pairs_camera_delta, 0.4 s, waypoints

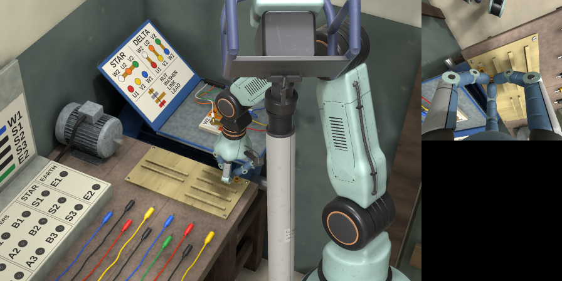R 53 90 1815, -2 73 68, -98 13 -17, 8, tips 0 -12 132, 10 6 132, -10 6 132. Base. Camera 1344, 2 -74 -67

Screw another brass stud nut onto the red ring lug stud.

position x=-4 y=-113 z=+85 rotation rx=+0.7 ry=-20.5 rz=-18.8 grip=-8 thumb thumb_x=+0 thumb_y=+4 thumb_z=-3 index index_x=-5 index_y=-4 index_z=-4 middle middle_x=+6 middle_y=-4 middle_z=-4
